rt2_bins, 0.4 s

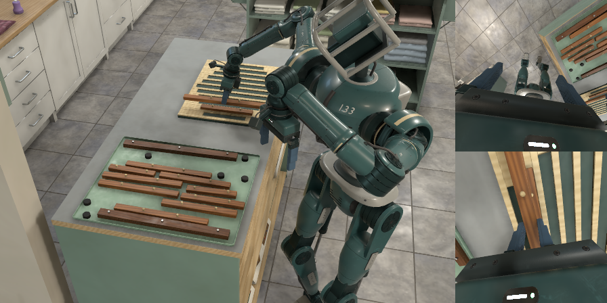R 126 -640 83, 15 -13 -98, -69 -73 0, 25. L 398 123 446, 0 0 -100, 0 -100 0, 110. Base. Camera 1015 972 1297, -38 -68 -63, -87 49 -1

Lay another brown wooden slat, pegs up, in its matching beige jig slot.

0 75 71 128 128 128 128 255 128 128 128 128 128 128 0 128 128 128
